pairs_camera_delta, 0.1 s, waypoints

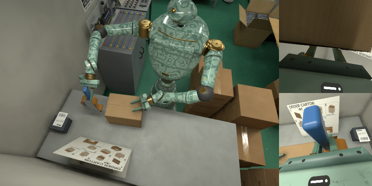R -328 31 923, -11 99 12, -99 -12 3, 22. L -47 98 1028, -92 35 19, 22 85 -48, 50. Base. Camera 1148, -2 -49 -87

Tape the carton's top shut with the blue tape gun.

R: position x=-1 y=+0 z=-1 rotation rx=+0.0 ry=+0.3 rz=-0.1 grip=-21 | L: position x=-17 y=+10 z=+1 rotation rx=-0.2 ry=+0.5 rz=-0.6 | base forward=-14 left=+21 turn_left=-1.0
